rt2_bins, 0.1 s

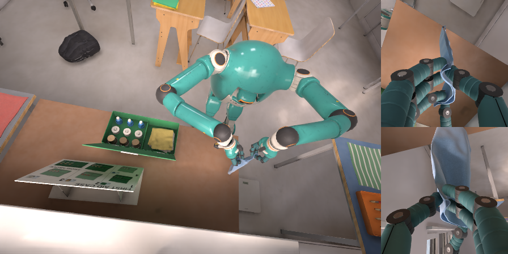R 531 -49 263, 14 65 -75, -98 21 0, 0, tips 0 -10 147, 12 5 148, -12 6 148. L 504 20 292, -3 4 -100, 90 44 -1, 0, tips 0 9 146, 12 -5 147, -12 -6 148. Base. Camera 798 -401 1028, -45 12 -89, -11 98 18

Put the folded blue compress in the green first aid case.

0 127 128 129 121 130 132 254 128 128 128 128 128 128 128 128 128 129 129 128 126 126 120 254 128 128 128 128 128 128 128 128 128 128 128 128
